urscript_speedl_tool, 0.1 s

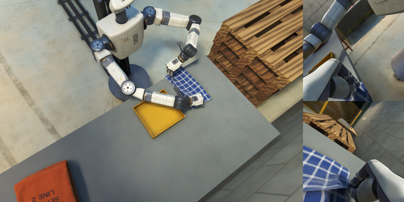R 337 1150 511, 34 93 13, 87 -36 34, 0, tips 14 35 124, 19 46 124, 4 46 125, -13 47 121, -28 50 110. L 149 1147 745, -10 99 -5, 89 11 44, 0, tips 11 -45 123, 21 -45 124, 4 -50 127, -13 -47 122, -27 -49 109. Base. Camera 2006, 2 91 40, 100 -2 0

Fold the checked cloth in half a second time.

speedl(in_tool([0.001, -0.023, 0.028, 0.16, 0.05, -0.14]), a=5) # right
rq_move(255) # right
set_thumb([0.000, 0.000, 0.000]) # right
set_index([0.000, 0.000, 0.000]) # right
set_middle([0.000, 0.000, 0.000]) # right
set_ring([0.000, 0.000, 0.000]) # right
set_little([0.000, 0.000, 0.000]) # right
speedl(in_tool([-0.002, -0.006, 0.042, -0.03, 0.00, 0.12]), a=5) # left
rq_move(255) # left
set_thumb([0.000, 0.000, 0.000]) # left
set_index([0.000, 0.000, 0.000]) # left
set_middle([0.000, 0.000, 0.000]) # left
set_ring([0.000, 0.000, 0.000]) # left
set_little([0.000, 0.000, 0.000]) # left
set_base([0.000, 0.000, 0.00])
